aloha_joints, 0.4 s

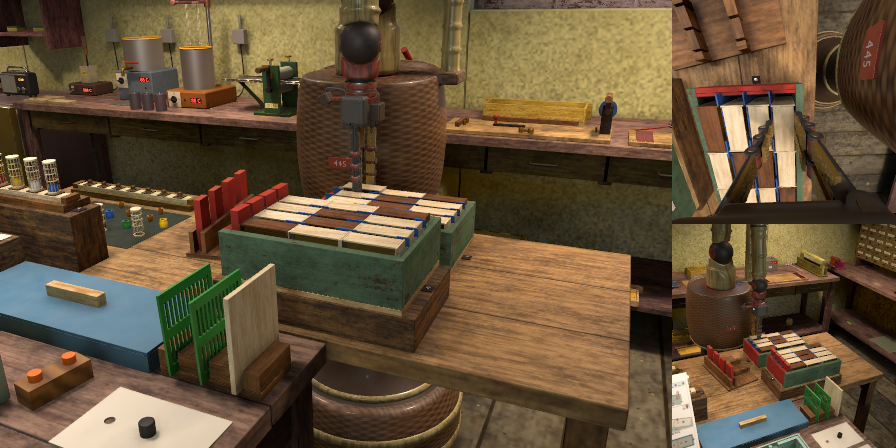R joints -19 1 56 117 2 5 -73, 312 99 853, 0 0 -100, -100 0 0, 31. Torso joints 297. Base. Camera 1450 569 1211, -85 -40 -35, -42 91 -2
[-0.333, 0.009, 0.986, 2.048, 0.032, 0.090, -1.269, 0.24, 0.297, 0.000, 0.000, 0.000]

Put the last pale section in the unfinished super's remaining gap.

[-0.332, 0.012, 0.988, 2.045, 0.037, 0.091, -1.274, 0.32, 0.297, 0.000, 0.000, 0.000]
